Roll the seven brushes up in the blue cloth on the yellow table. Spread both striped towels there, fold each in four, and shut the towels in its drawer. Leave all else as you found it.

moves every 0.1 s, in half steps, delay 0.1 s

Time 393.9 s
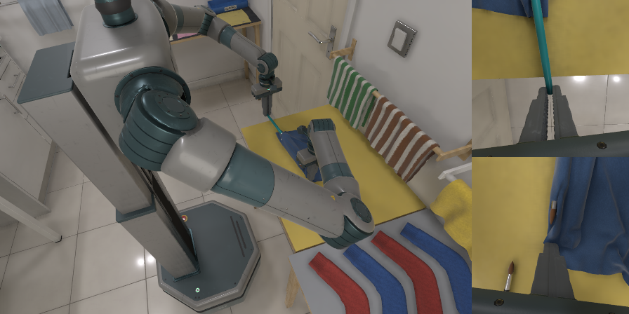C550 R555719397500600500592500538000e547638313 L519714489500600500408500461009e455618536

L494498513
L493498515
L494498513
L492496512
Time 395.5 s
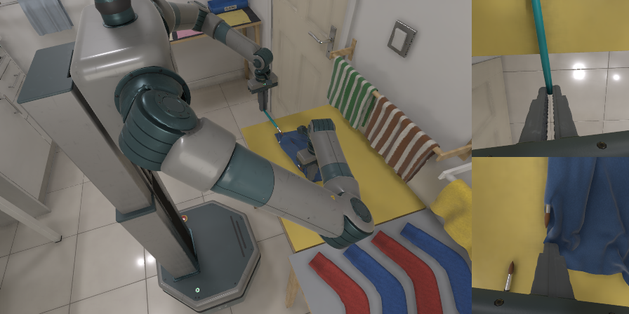C550 R555719397500600500592500538000e547638313 L515714498500600500408500461009e448615540

L492498512
L492498512
L492496512
L494496513
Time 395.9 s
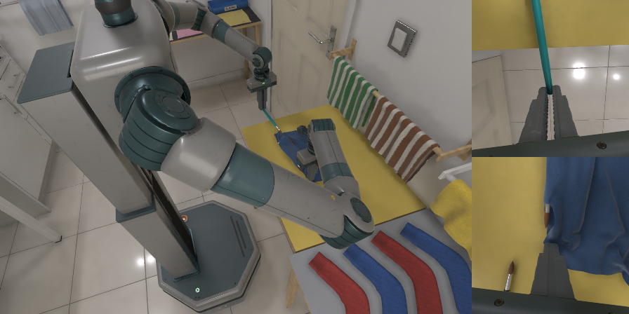C550 R555719397500600500592500538000e547638313 L514714501500600500408500461009e447614540

L494496513
L495498511
L496498507
hold
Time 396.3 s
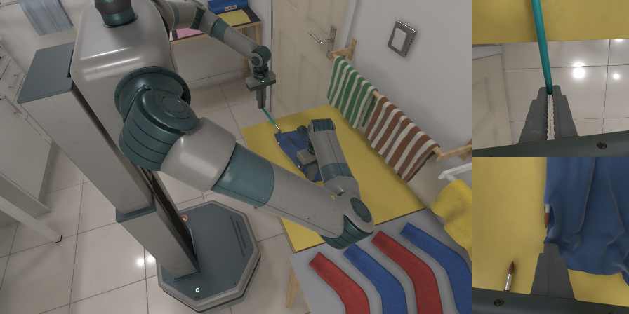C550 R555719397500600500592500538000e547638313 L513713503500600500408500461009e445613541

hold
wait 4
L499498496
hold
hold
